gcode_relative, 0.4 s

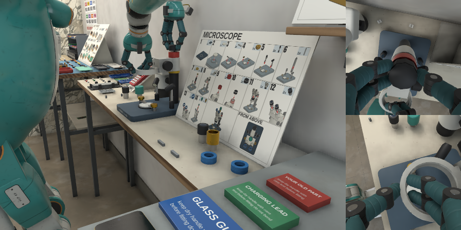R 392 -3 156, 13 51 -85, 97 -25 0, 4, tips 0 -10 145, 12 12 147, -12 12 146. L 537 -10 231, 1 2 -100, 12 -99 -2, 27, tips 0 23 145, 12 -21 147, -12 -21 146. Base. Camera 34 -898 305, 46 83 -31, 87 -49 0

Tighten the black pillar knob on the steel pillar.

T1 G91 G1 X0.0 Y0.0 Z0.0 A0.0 B0.0 C0.0 S0.0
T1 M100 (thumb) 0.0 2.2 -1.8
T1 M100 (index) 0.0 -2.0 -0.8
T1 M100 (middle) 0.0 -2.0 -1.0
T2 G91 G1 X-0.2 Y-0.5 Z-0.2 A-0.3 B-0.3 C-48.5 S12.8
